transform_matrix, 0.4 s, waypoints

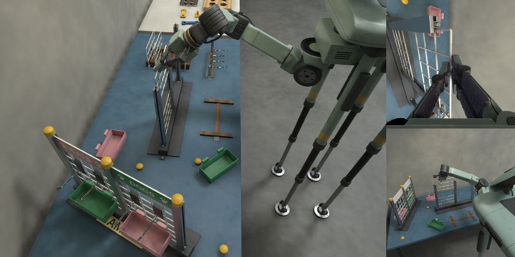R 802 224 386, 71 0 -70, 70 1 71, 4. Base. Camera 598 973 931, 8 -66 -75, -99 -12 0
matrix: -0.005 0.701 0.713 0.802 1.000 0.008 -0.001 0.224 -0.006 0.713 -0.701 0.386; gripper: 0.004
base: 0.000 0.000 0.000

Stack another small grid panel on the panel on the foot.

matrix: -0.005 0.705 0.710 0.801 1.000 0.018 -0.011 0.224 -0.021 0.709 -0.705 0.306; gripper: 0.000
base: -0.001 0.000 0.000
